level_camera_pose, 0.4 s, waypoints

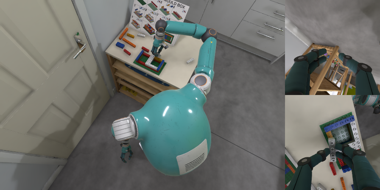R 128 977 764, 1 100 -8, -75 -5 -66, 9, tips 0 -13 144, 12 13 146, -12 13 146. L -106 1594 74, 5 66 -75, 79 43 44, 30, tips 0 24 146, 12 -23 147, -12 -23 147. Base. Camera 1828, 2 91 40, 100 -2 0
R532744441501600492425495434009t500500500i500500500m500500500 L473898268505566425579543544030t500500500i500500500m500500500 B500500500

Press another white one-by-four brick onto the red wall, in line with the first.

R510745434503600491445495417000t500522488i500481491m500482492 L474898268505566425579543544030t500500499
